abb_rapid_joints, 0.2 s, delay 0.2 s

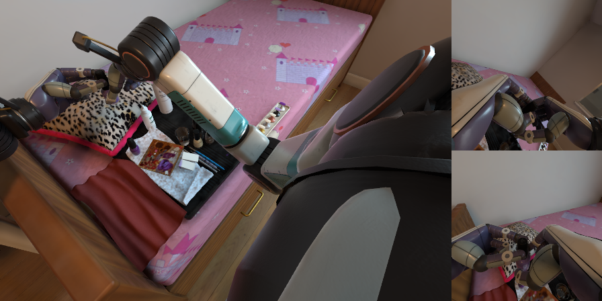R joints 26 21 -4 124 14 -89 68, 576 -219 292, 41 46 -79, 75 -66 0, 20, tips 15 20 122, 15 75 123, 6 37 85, -8 31 78, -18 32 70. L joints 66 10 -67 65 137 -36 3, 581 -210 328, -51 -86 -10, -86 51 0, 14, tips 15 -34 121, 22 -62 123, 5 -63 123, -8 -29 64, -17 -31 56. Torso joints 298. Camera 117 -58 615, 36 -47 -81, -79 -61 0
T_ROB_R: MoveAbsJ [25.7,20.8,-3.5,123.9,13.7,-89.3,68.2], vmax, fine, tool0;
T_ROB_R: g_MoveTo 20.2;
T_ROB_R: Set_thumb [15.4,20.5,121.7];
T_ROB_R: Set_index [15.1,74.7,123.3];
T_ROB_R: Set_middle [6.4,36.6,85.0];
T_ROB_R: Set_ring [-8.4,30.9,78.1];
T_ROB_R: Set_little [-17.8,31.9,69.7];
T_ROB_L: MoveAbsJ [66.4,10.0,-67.2,64.5,137.0,-35.7,3.4], vmax, fine, tool0;
T_ROB_L: g_MoveTo 13.7;
T_ROB_L: Set_thumb [15.0,-33.9,121.3];
T_ROB_L: Set_index [21.6,-62.1,122.7];
T_ROB_L: Set_middle [5.1,-63.0,122.6];
T_ROB_L: Set_ring [-7.8,-29.0,63.9];
T_ROB_L: Set_little [-16.8,-31.4,56.1];
Set_torso [298.1];

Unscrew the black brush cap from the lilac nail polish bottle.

T_ROB_R: MoveAbsJ [20.1,22.3,4.4,121.8,30.4,-75.6,60.9], vmax, fine, tool0;
T_ROB_R: g_MoveTo 20.0;
T_ROB_R: Set_thumb [15.5,19.9,121.8];
T_ROB_R: Set_index [15.4,74.6,123.3];
T_ROB_R: Set_middle [6.4,36.4,87.0];
T_ROB_R: Set_ring [-8.7,30.8,76.8];
T_ROB_R: Set_little [-17.7,32.2,70.8];
T_ROB_L: g_MoveTo 0.1;
T_ROB_L: Set_thumb [21.4,-76.9,92.3];
T_ROB_L: Set_index [19.7,-34.9,111.7];
T_ROB_L: Set_middle [4.7,-38.1,109.5];
T_ROB_L: Set_ring [-8.0,-29.3,62.3];
T_ROB_L: Set_little [-16.2,-31.4,56.9];
